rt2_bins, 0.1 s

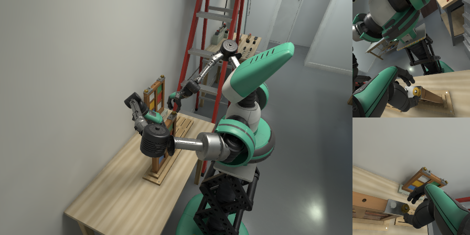R 402 -111 359, 0 0 -100, 96 -28 0, 32, tips 15 23 125, 24 70 126, 6 70 125, -10 41 66, -21 40 59. L 399 124 358, 1 -1 -100, 87 49 0, 33, tips 15 -23 124, 23 -71 126, 6 -71 125, -10 -41 66, -22 -39 60. Base. Camera -33 886 1158, 30 -72 -62, -90 -43 5

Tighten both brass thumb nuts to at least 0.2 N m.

0 128 128 128 128 128 168 170 128 128 128 128 128 128 128 128 128 128 128 128 128 128 128 128 128 128 128 128 128 168 128 128 128 128 128 128 128 128 128 128 128 128 128 128 128 128 128 128
